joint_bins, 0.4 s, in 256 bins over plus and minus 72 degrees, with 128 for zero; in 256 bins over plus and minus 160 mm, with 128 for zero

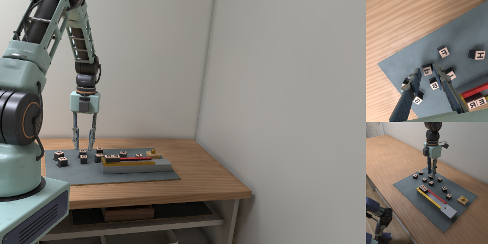R joints -9 37 4 97 -4 47 -8, 539 103 55, 0 -1 -100, 38 -93 1, 34. Torso joints 346. Camera -541 -471 482, 95 20 -25, 23 -96 12

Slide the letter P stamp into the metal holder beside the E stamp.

128 130 128 128 128 125 128 64 128
